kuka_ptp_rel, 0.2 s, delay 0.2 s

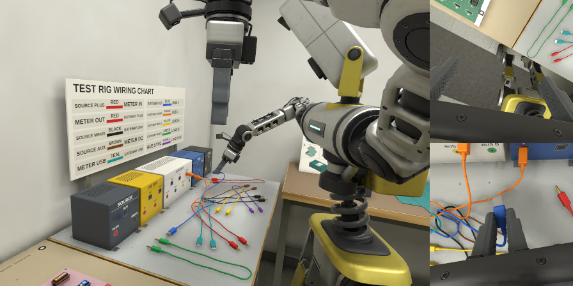R joints 56 102 -82 123 62 -40 39, 366 -440 107, 50 -3 -87, -5 -100 0, 14. L joints 139 54 -102 106 -54 109 -125, 344 242 423, 0 0 -100, 0 -100 0, 110. Torso joints 480. Base. Camera 329 635 453, 5 -98 -20, -100 -7 6

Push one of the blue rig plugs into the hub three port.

R: PTP_REL {A1 -1.50, A2 -2.20, A3 0.00, A4 -8.12, A5 4.29, A6 2.74, A7 -4.44}
R: GRIP(0.0)
